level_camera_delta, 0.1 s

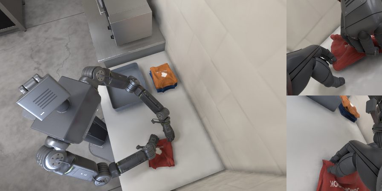R 4 1189 158, 0 100 -1, 35 1 94, 3, tips 12 26 105, 17 42 106, 2 42 105, -11 40 103, -23 40 92. L 111 1174 181, 6 98 -17, -34 18 92, 46, tips 13 -10 104, 18 -68 105, 4 -69 105, -11 -69 102, -23 -70 92. Base. Camera 1208, -5 92 40, 100 5 0

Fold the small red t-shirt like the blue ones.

R500501500500500500497t504527489i499486494m502492496r501498499l499500500 L500513498499500500501t500500500i500500500m500500500l500500500 B500500500
